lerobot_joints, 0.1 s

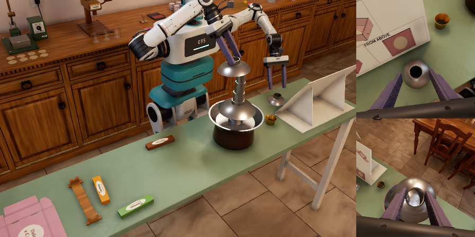R joints 120 37 -71 101 -84 97 47, 480 -111 433, 54 21 -82, 36 -93 0, 48. L joints 75 104 -87 132 -97 52 4, 376 376 83, 43 -20 -88, -42 -91 0, 70. Torso joints 377. Base. Camera 1307 -1021 1017, -64 49 -59, 60 80 0
{"right_j1.pos": 120.5, "right_j2.pos": 36.9, "right_j3.pos": -70.8, "right_j4.pos": 100.6, "right_j5.pos": -83.5, "right_j6.pos": 96.8, "right_j7.pos": 47.4, "right_grip.pos": 38, "left_j1.pos": 75.5, "left_j2.pos": 104.2, "left_j3.pos": -86.7, "left_j4.pos": 131.6, "left_j5.pos": -96.7, "left_j6.pos": 51.6, "left_j7.pos": 4.2, "left_grip.pos": 55, "t1.pos": 377.2, "forward.pos": 0.0, "left.pos": 0.0, "turn_left.pos": 0.0}

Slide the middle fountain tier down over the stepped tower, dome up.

{"right_j1.pos": 119.0, "right_j2.pos": 33.0, "right_j3.pos": -71.9, "right_j4.pos": 101.5, "right_j5.pos": -86.3, "right_j6.pos": 93.8, "right_j7.pos": 50.7, "right_grip.pos": 30, "left_j1.pos": 75.5, "left_j2.pos": 104.2, "left_j3.pos": -86.7, "left_j4.pos": 131.8, "left_j5.pos": -96.7, "left_j6.pos": 51.6, "left_j7.pos": 4.2, "left_grip.pos": 55, "t1.pos": 377.4, "forward.pos": -0.2, "left.pos": 0.1, "turn_left.pos": 0.0}
